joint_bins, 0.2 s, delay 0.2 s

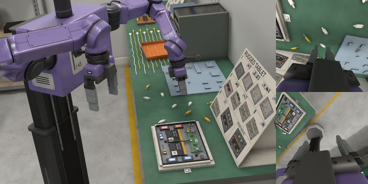R joints 154 66 48 128 -26 -110 89, 370 -248 333, 0 0 -100, 0 -100 0, 94. L joints 79 85 77 133 40 85 60, 369 319 80, 12 6 -99, -54 84 -1, 28. Torso joints 813. Base. Camera 1003 -1065 882, -47 75 -46, 87 49 -8

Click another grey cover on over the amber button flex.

128 128 128 128 128 128 128 255 116 168 129 130 138 99 103 76 128 128 128 128
